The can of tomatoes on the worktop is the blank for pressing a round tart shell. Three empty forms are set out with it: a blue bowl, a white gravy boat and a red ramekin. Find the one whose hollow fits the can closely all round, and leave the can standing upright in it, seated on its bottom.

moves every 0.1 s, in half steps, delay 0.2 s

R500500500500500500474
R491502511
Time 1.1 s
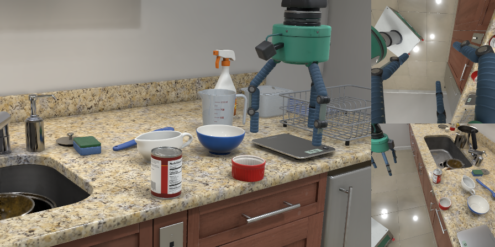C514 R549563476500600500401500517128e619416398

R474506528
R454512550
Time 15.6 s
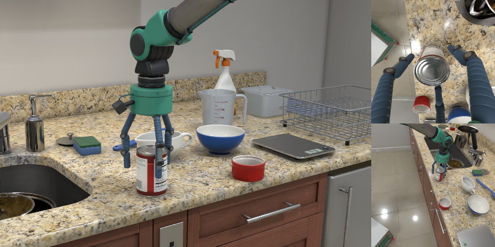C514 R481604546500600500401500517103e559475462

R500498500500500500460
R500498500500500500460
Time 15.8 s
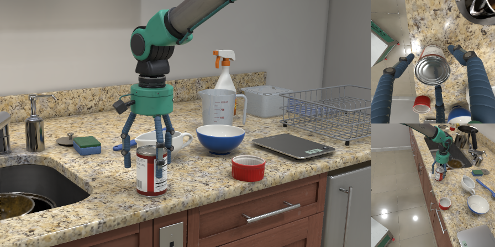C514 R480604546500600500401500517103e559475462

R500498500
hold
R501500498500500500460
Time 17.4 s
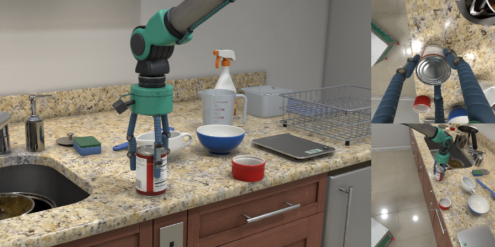C514 R480600546500600500401500517073e560473461

R543420520
R569442533
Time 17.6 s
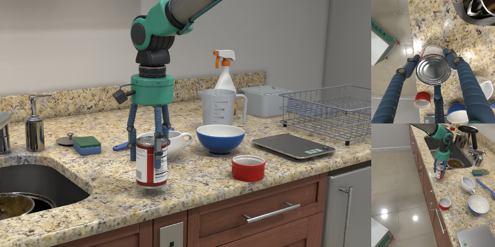C514 R481593547500600500401500517073e562469460

R585474541
R591488543
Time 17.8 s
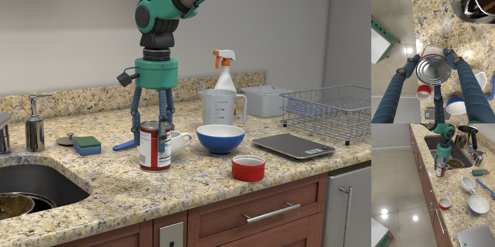C514 R489585550500600500401500517073e567464460

R593496545
R593496545
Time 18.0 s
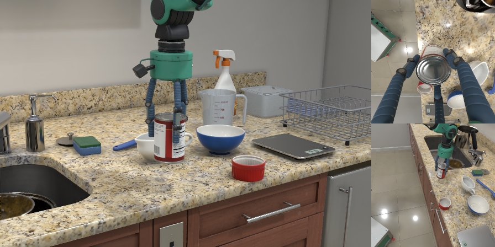C514 R498584555499600500401499517073e572462461

R594498543
R594494546
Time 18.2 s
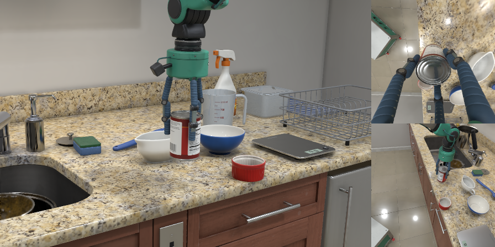C514 R506584559499600500401499517073e577461463

R594494546
R593498545
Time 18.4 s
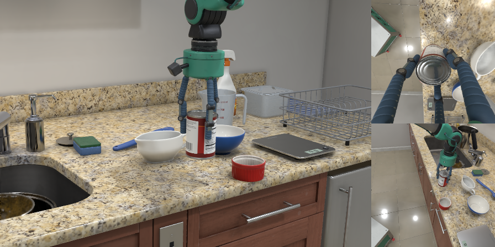C514 R518584564499600500401499517073e582460465

R591498543
R587498542
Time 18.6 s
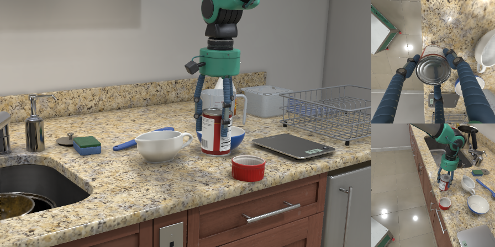C514 R526584568499600499401499517073e586459468

R567506532
R543512520
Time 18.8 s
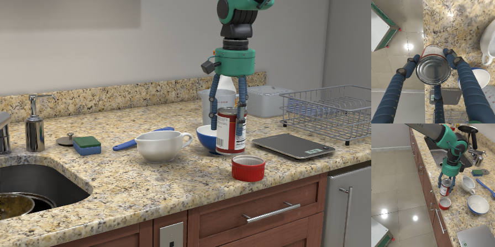C514 R535584573499600500401499517073e591459470

R521508509
hold
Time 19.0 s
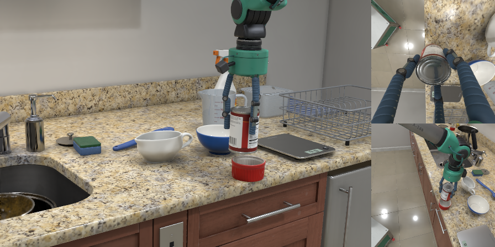C514 R542585576499600500401499517073e593459471

hold
hold
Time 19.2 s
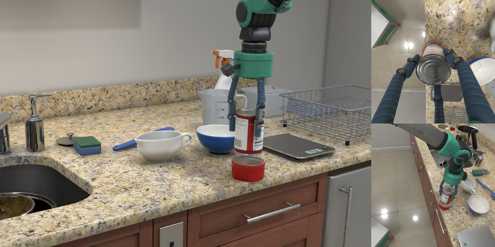C514 R543586577500600500401500517073e593460471

R501510498
R500522497
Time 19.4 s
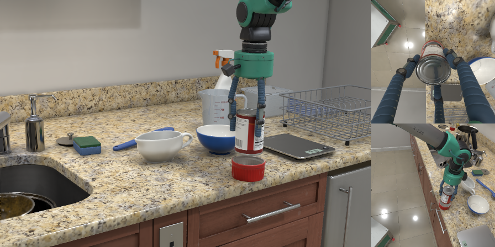C514 R543586577500600500401500517073e593460471

R500530497
R501528498
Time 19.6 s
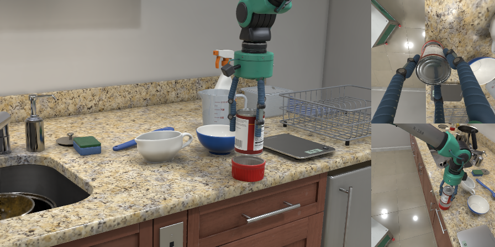C514 R543589577500600500401500517073e593461472

R501528498
R500532500
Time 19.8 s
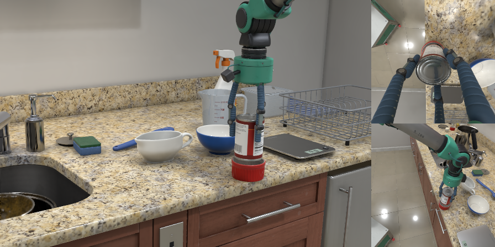C514 R543591576500600500401500517073e592462473

R500532500
R500528500
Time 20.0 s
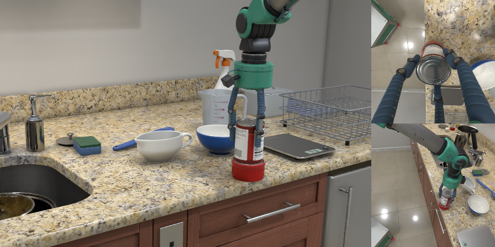C514 R543596576500600500401500517073e592464474

R501524498
R500518500
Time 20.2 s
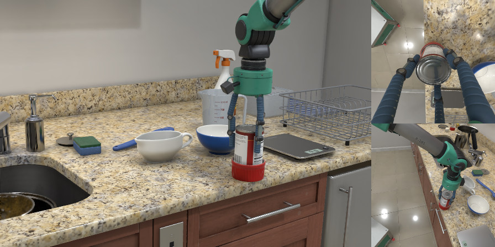C514 R543599577500600500401500517073e592465475

R498510499
hold
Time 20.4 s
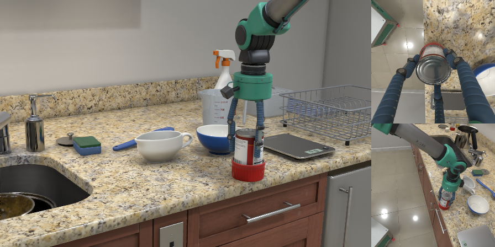C514 R543601577500600500401500517073e591466475

hold
R501506498500500500516
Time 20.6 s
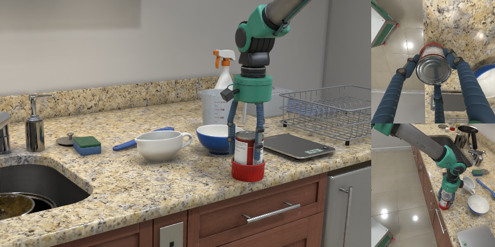C514 R543602577500600500401500517073e591466475

R501504498
hold
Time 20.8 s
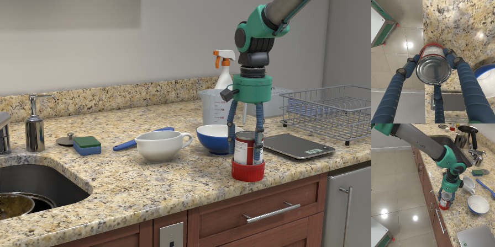C514 R543602577501600500401500517073e591466475

hold
hold
